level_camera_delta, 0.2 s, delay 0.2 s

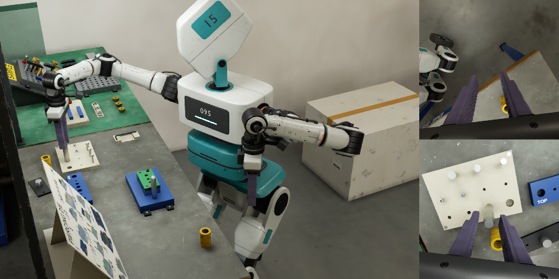R -573 1044 1772, 0 100 0, -2 0 -100, 36. L 109 975 1318, 0 100 -1, -12 -1 -99, 39. Base. Camera 1994, -1 51 86, 100 2 0

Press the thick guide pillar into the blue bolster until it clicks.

R500512500500500500464 L500500500 B500500500
